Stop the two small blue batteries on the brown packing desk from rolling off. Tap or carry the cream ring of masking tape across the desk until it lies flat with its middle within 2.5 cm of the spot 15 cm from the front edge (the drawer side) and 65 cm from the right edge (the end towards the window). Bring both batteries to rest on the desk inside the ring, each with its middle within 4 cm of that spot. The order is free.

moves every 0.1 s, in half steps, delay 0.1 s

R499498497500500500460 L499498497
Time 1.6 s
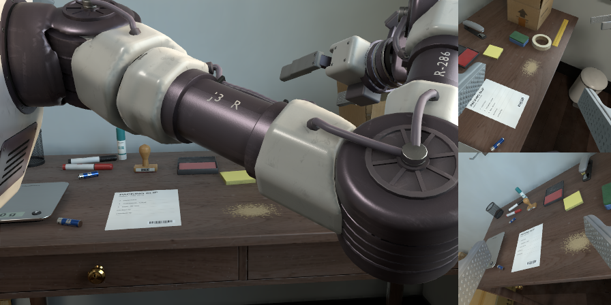C515 R533522433455529584586540532104e530529328 L428490444579550535536508407104e316465439

R500504506500500500460
R501514520498502499460
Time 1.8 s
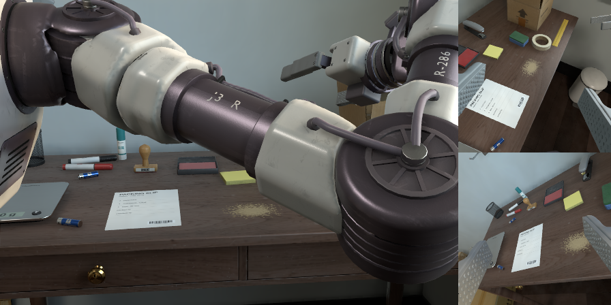C515 R533522433455529584586540532101e530529328 L428490444579550535536508407104e316465439

R507532539491506495460
R511548555482512491460 L496500499
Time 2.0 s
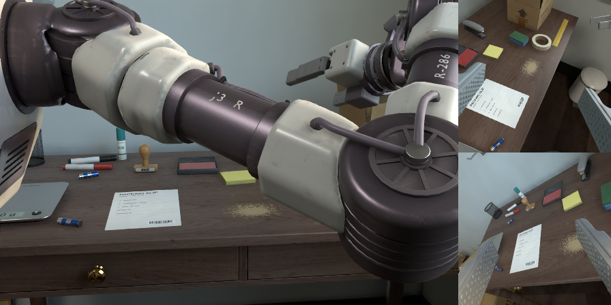C515 R533524436455530584586540531081e531529329 L428490444579550535536508407104e316465439

R516558566476516489466
R518560566473518486500
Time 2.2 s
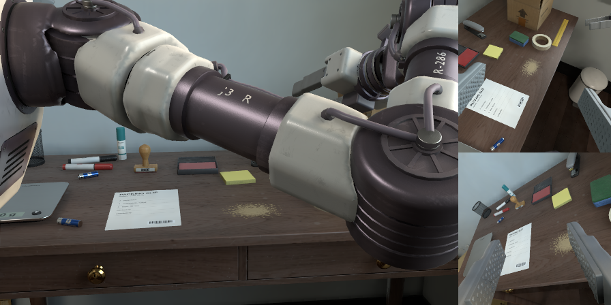C515 R535530442460537584589539525063e533528332 L428490444579550535536508407104e316465439

R518560566470520484500e539468555
R518562566470522484500e542464565
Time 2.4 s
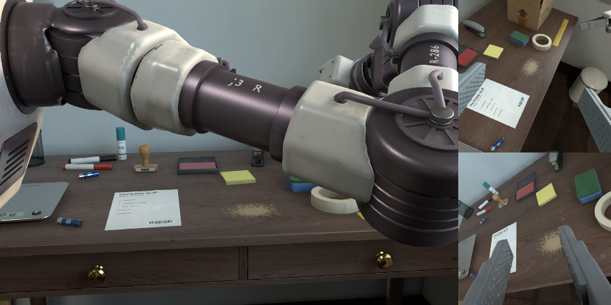C515 R536534448465544582591538518049e537525336 L428491444579550535536508407104e315465439

R519562565470522484500e541462573
R519560563470520484500e539462583 L499498497
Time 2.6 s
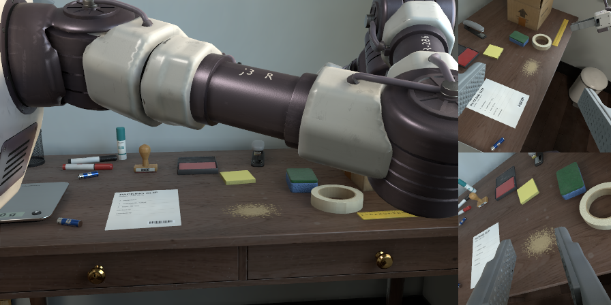C515 R539542456475557578594534505042e541522342 L428491444579550535536508407104e315465439

R517558562470520484500
R519560565470522484500
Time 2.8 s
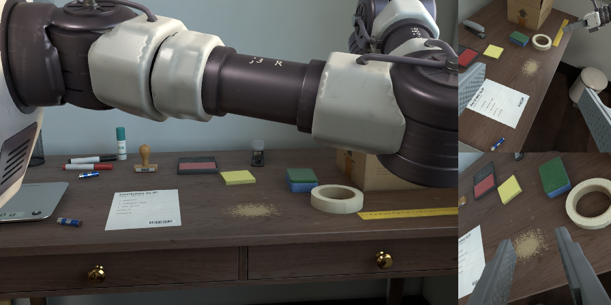C515 R541548462483566573596529496042e545518350 L428490444579550535536508407104e315465439

R517560562470522484500
R517558562470520484500
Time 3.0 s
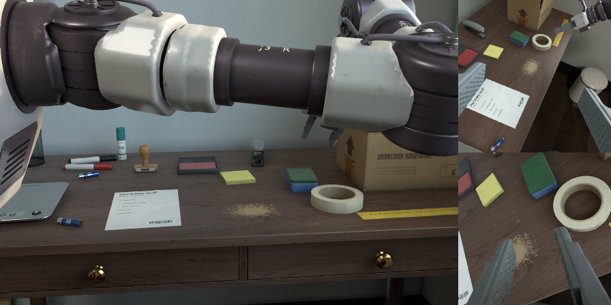C515 R543555469491574567596524486042e548514359 L428490444579550535536508407104e316465439

R517558562470520484500
R518558560470522484500
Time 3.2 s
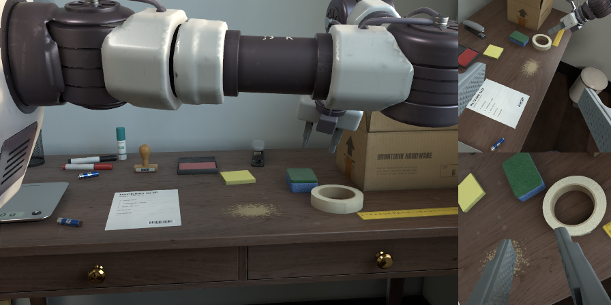C515 R544559474497579561596519480042e551510371 L428490444579550535536508407104e316465439

R518554560471520485500
R516554559473518486500
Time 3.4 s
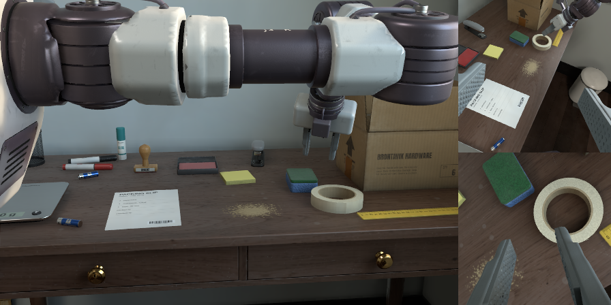C515 R546565480505585552595512472042e551507383 L428490444579550535536508407104e316465439

R514546554481514489500
R509534540489508494500
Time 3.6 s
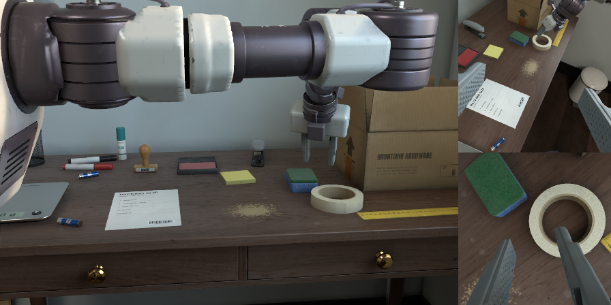C515 R548571486512589544594505465042e550505396 L428490444579550535536508407104e316465439

R504518523497504497500
R502504507
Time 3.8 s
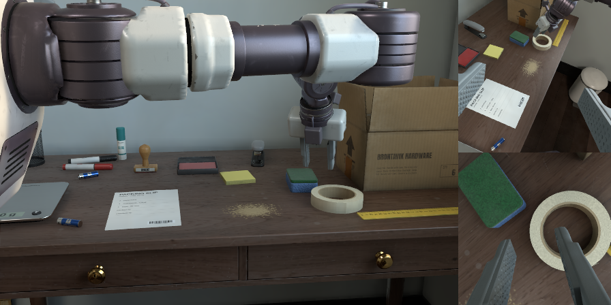C515 R550575492515591539593500462042e548505404 L428491444579550535536508407104e316465439

hold
R499496497500500500500
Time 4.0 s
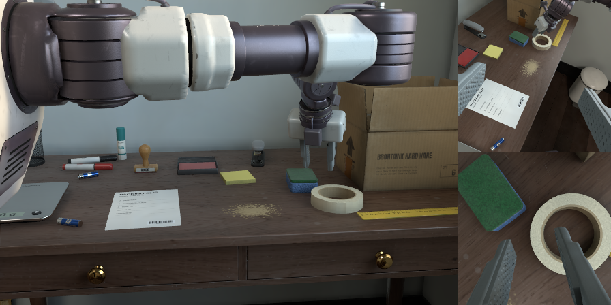C515 R550576492516591539592500462042e548505406 L428490444579550535536508407104e316465439

hold
R498498499
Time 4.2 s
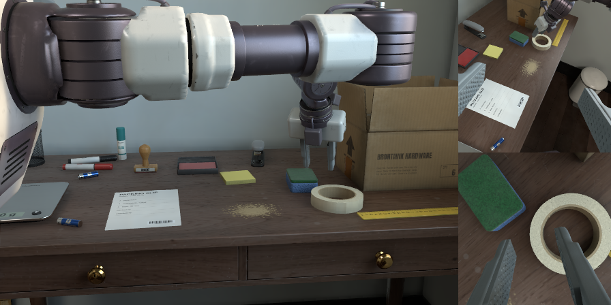C515 R550576492516591539592500462042e548505406 L428490444579550535536508407104e316465439

hold
hold
R497496497
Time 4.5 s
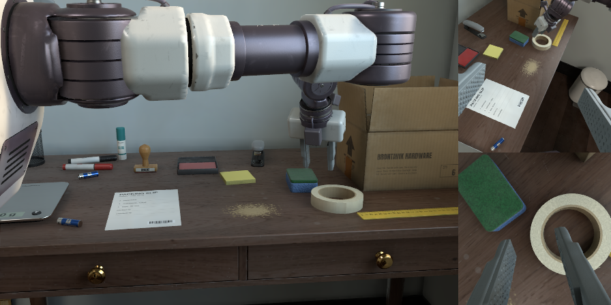C515 R550576492516591539592500462042e548505406 L428490444579550535536508407104e316465439

R497494497
hold
hold
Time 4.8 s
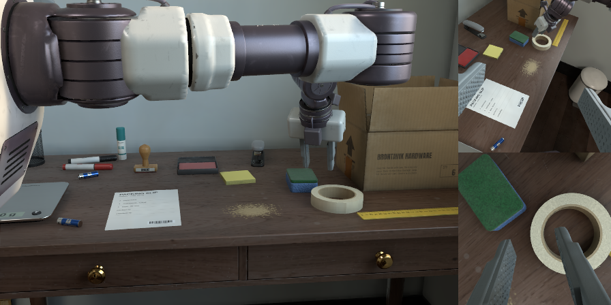C515 R550576492516591539592500462042e548505406 L428490444579550535536508407104e316465439

hold
R499512497
R496530499
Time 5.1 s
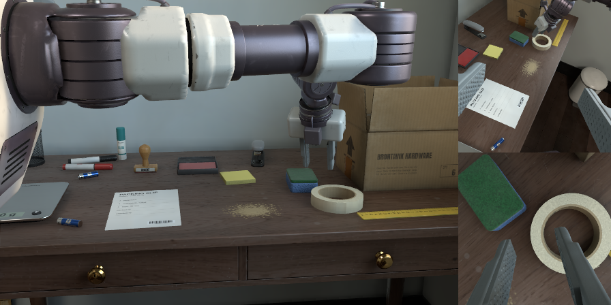C515 R550575492516591539592500462042e548505406 L428490444579550535536508407104e316465439

R496552499
R496564500
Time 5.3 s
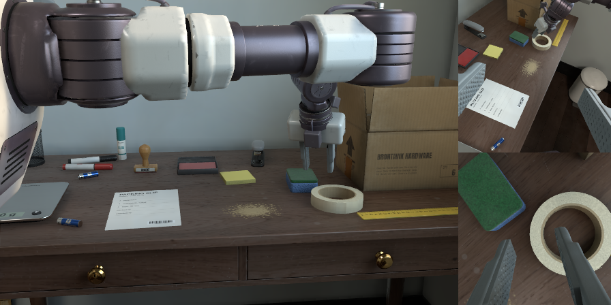C515 R550577492516591539592500462042e548505406 L428490444579550535536508407104e316465439

R498562499
R496548499500500500500
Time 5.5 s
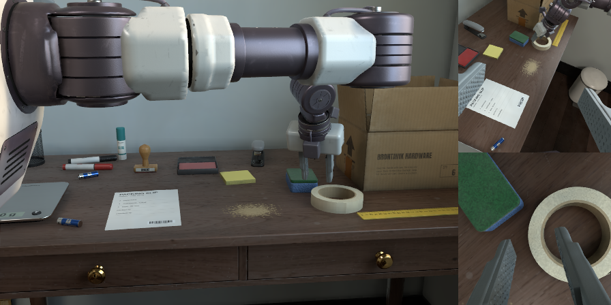C515 R549585492516591538592500462042e548507407 L428490444579550535536508407104e316465439

R497530497
R498522495500500500471
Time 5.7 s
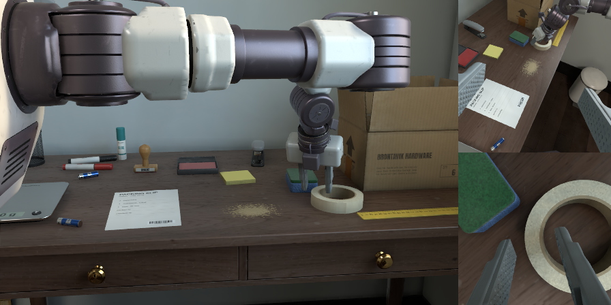C515 R549590493516591538592500462042e547508407 L428490444579550535536508407104e316465439

R501510498
R500504500
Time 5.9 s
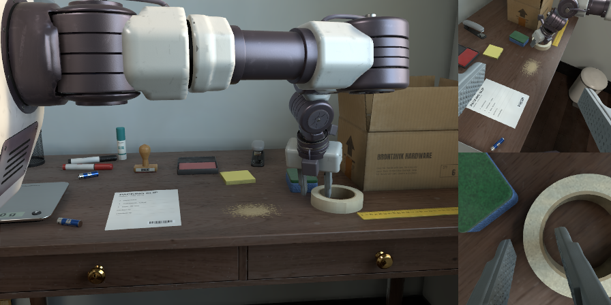C515 R549593492516591538592500462041e547509408 L428490444579550535536508407104e316465439

hold
hold
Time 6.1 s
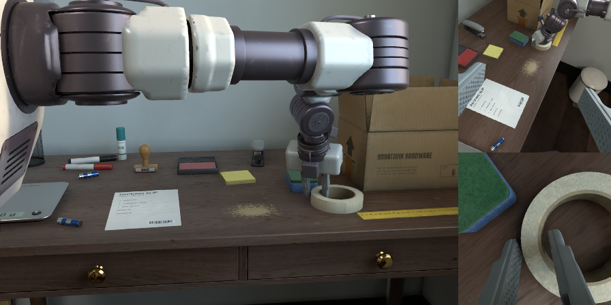C515 R549593492516591538592500462030e547509408 L428490444579550535536508407104e316465439

hold
R497478497
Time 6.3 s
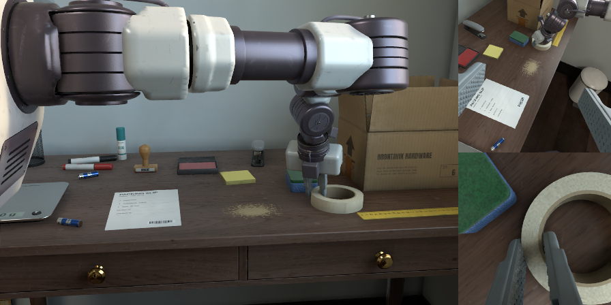C515 R549594492516591538592500462020e547509408 L428490444579550535536508407104e316465439

R493456497500500500493
R469436497500500500504
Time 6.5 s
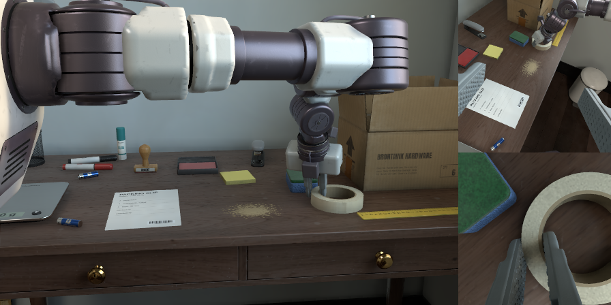C515 R549593492516591538592500462019e547509408 L428490444579550535536508407104e316465439

R439430497
R410448496501498498500
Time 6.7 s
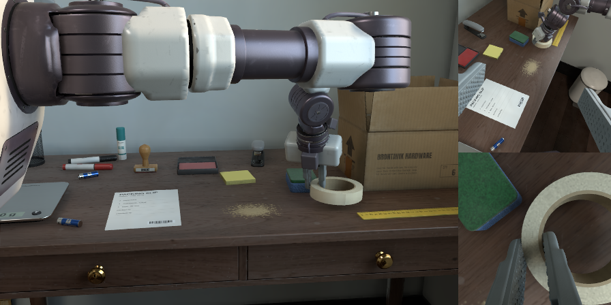C515 R547587492516591538592500462019e547507407 L428490444579550535536508407104e316465439

R390474497e485488541 Le502502501
R378492495e478488554
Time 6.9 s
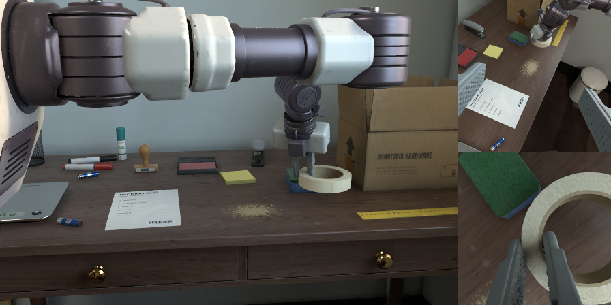C515 R542582492516591539592500462019e547506409 L428490444579550535536508407104e316465439

R376496494
R374498494e464488574 Le499502502
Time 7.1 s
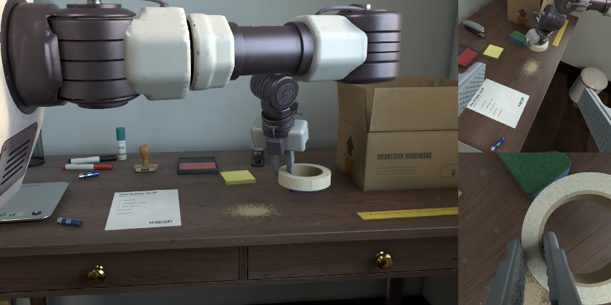C515 R528580492516591539593500462019e545505413 L428490444579550535536508407104e315465439

R376502494500498500500e455474581
R382508495e446466587
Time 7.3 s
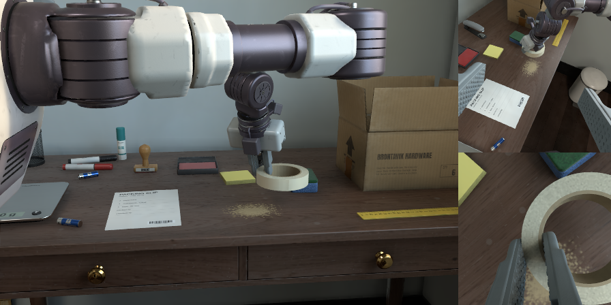C515 R519580492516591539593500462019e542504420 L428490444579550535536508407104e316465439

R396518493e441464583
R429528495e454474560
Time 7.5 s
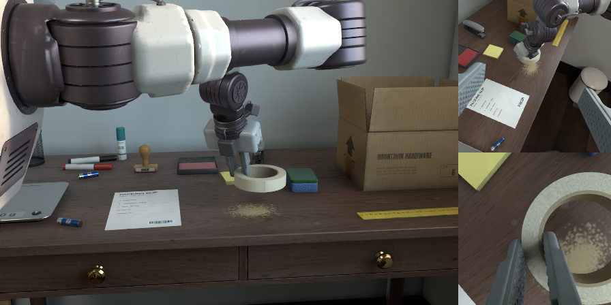C515 R507581492516591539593500463019e537501429 L428491444579550535536508407104e316464438

R463532497e472494534
R486522497499498502500e488504515
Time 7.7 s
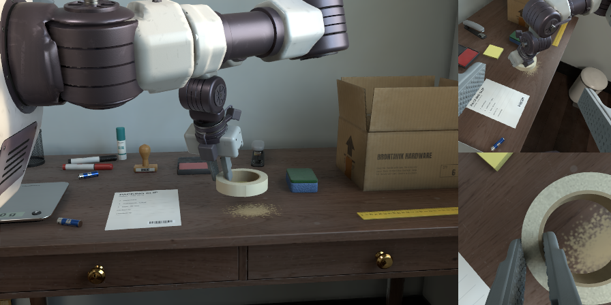C515 R496584491516591539593500463019e532498436 L428490444579550535536508407104e316464438

R495508496
hold
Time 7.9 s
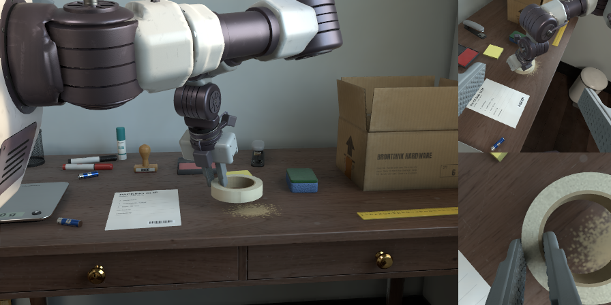C515 R494587491515591539593500463019e531498437 L428491444579550535536508407104e316464438

hold
hold
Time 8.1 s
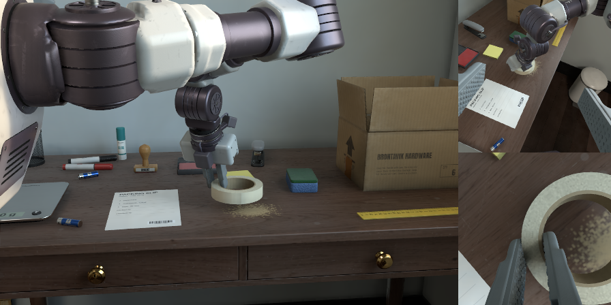C515 R494587491515591539593500464019e531498437 L428490444579550535536508407104e316464438

hold
R500508500
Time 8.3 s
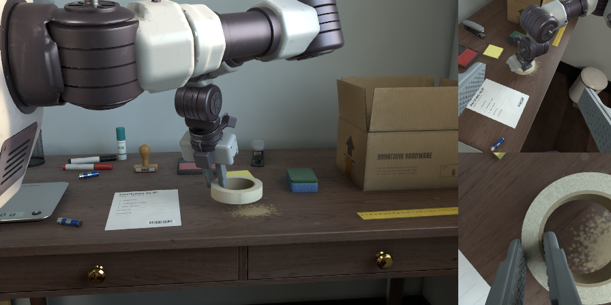C515 R494587491515591539593500464019e531498437 L428490444579550535536508407104e316464438

R500516500499500497500
R501522498
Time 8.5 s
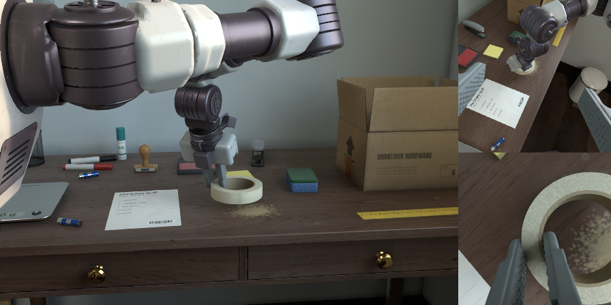C515 R494588491515591539593500464019e531498437 L428490444579550535536508407104e316464438

R498520499
R499518497
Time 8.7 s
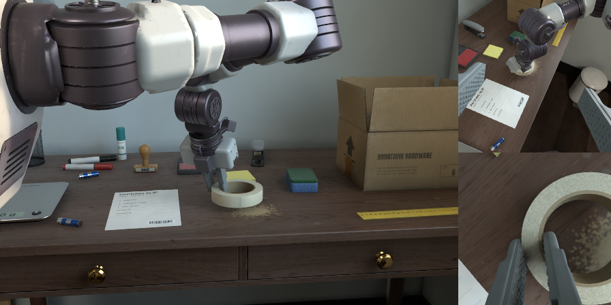C515 R494590491516591538593499464019e530500438 L428490444579550535536508407104e316464438

R498512499500502500512
hold
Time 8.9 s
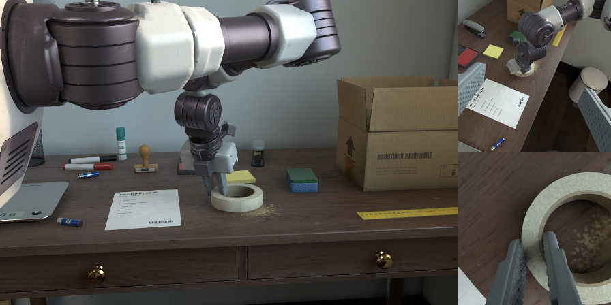C515 R494592491516591538593499464019e530501438 L428490444579550535536508407104e316464438

hold
R499498497
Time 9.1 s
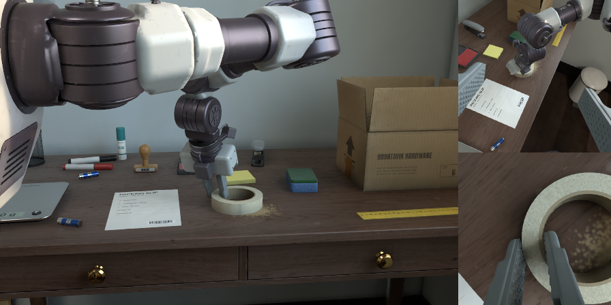C515 R494593491516591538593499463021e530501439 L428490444579550535536508407104e316464438

hold
hold
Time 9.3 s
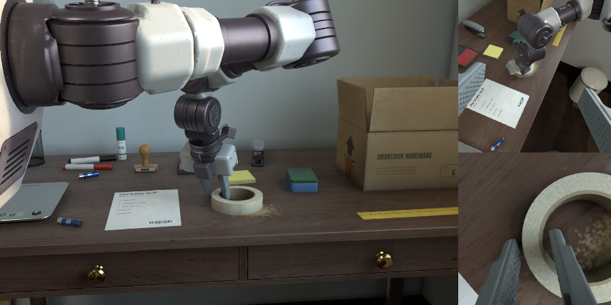C515 R494593491516591538593499463031e530501439 L428490444579550535536508407104e316464438

hold
R499482497 L495498496
R496464500500500500512 L491496497
